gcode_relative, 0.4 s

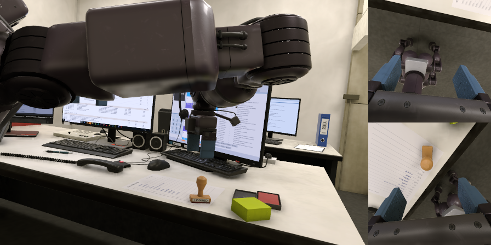R 649 -372 158, -1 0 -100, -74 -67 0, 94. L 527 -54 276, 0 0 -100, 0 -100 0, 94. Camera -80 -614 294, 92 38 -8, 38 -92 8

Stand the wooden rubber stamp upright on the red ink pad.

T1 G91 G1 X1.9 Y-1.5 Z-11.6 A0.0 B0.0 C0.0 S89.0
